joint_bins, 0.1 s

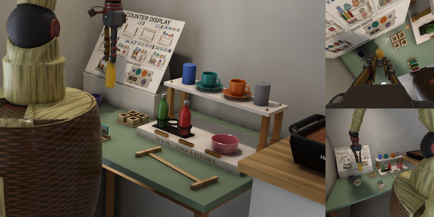R joints -13 20 30 82 1 47 51, 634 141 200, 0 1 -100, -63 -78 -1, 19. Torso joints 263. Base. Camera -961 -854 635, 85 41 -32, 45 -89 5

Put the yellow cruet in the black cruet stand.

137 120 129 135 128 127 130 27 128 128 128 128
